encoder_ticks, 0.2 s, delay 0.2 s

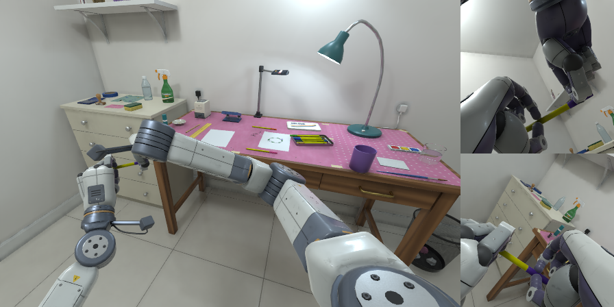R joints 70 40 -52 108 27 -88 60, 661 -210 136, 41 -3 -91, 89 -22 40, 0, tips 18 36 107, 19 53 108, 7 45 62, -10 43 56, -22 42 51. L joints 46 0 -53 81 -81 -29 108, 683 -144 143, 88 -45 -12, -12 3 -99, 0, tips 16 -34 108, 19 -53 109, 6 -46 63, -10 -43 56, -22 -41 51. Torso joints 453. Base. Head -43 29. Camera 117 -62 441, 64 -60 -48, -68 -73 0
2850,2507,1455,3273,2352,1042,2736,0,18,36,107,19,53,108,7,45,62,-10,43,56,-22,42,51,2570,2047,1451,2969,1121,1713,3274,0,16,-34,108,19,-53,109,6,-46,63,-10,-43,56,-22,-41,51,453,0,0,2048,1561,2375

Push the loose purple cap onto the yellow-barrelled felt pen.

2850,2507,1454,3273,2351,1042,2737,0,21,47,102,23,38,95,7,44,63,-10,43,56,-22,41,51,2569,2048,1451,2969,1122,1713,3274,17,17,-26,107,17,-68,108,6,-45,69,-10,-42,61,-22,-39,56,453,0,0,2048,1562,2375
